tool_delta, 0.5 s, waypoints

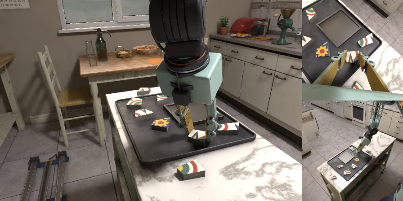R 125 324 518, 23 91 36, 84 0 -54, 50. Camera 365, -1 40 91, 100 4 0

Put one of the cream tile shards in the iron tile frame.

R523498463503498481494
